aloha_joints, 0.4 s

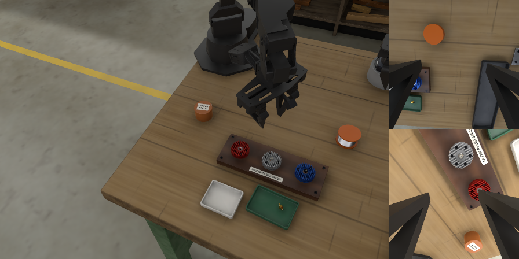R joints 37 12 89 0 80 154, 388 -219 999, -1 0 -100, 89 -46 -1, 50. L joints 62 36 38 4 106 63, 285 11 1069, -6 -3 -100, 1 100 -3, 66. Camera 853 -95 1557, -52 -36 -78, -46 88 -10
[1.087, 0.624, 0.658, 0.075, 1.859, 1.096, 1.00, 0.650, 0.210, 1.551, 0.008, 1.392, 2.693, 0.75]

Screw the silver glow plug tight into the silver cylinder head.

done
